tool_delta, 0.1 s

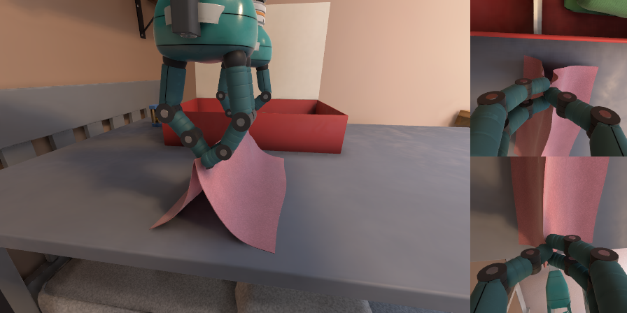R -29 76 205, -3 100 -1, 97 3 -22, 0, tips 0 -4 142, 12 5 144, -12 5 144. L 15 76 396, -2 100 1, 99 3 -15, 0, tips 0 4 142, 12 -7 145, -12 -5 144. Base. Head 8 22. Camera 965, 0 37 93, 100 0 0

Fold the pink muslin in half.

R498502483501500497500t500515492i500487494m500489494 L499497484501500500500t500485491i500512494m500512494
